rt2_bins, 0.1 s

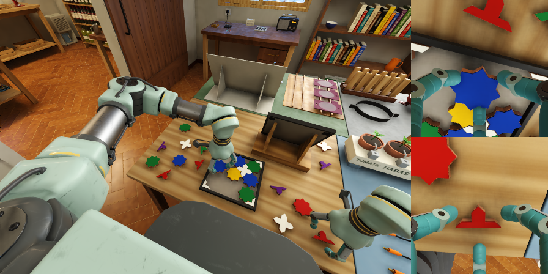R 345 -271 30, 0 0 -100, -44 -90 0, 59, tips 0 -38 146, 33 18 146, -33 19 146. L 452 120 44, 0 0 -100, 70 71 0, 50, tips 0 33 146, 29 -17 147, -29 -17 146. Base. Head 23 47. Camera 99 30 601, 62 26 -74, 39 -92 0

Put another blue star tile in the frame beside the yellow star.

0 128 128 128 128 128 128 149 128 128 128 128 128 128 128 128 128 128 128 128 128 128 128 192 128 128 128 128 128 128 128 128 128 128 128 128 128 128
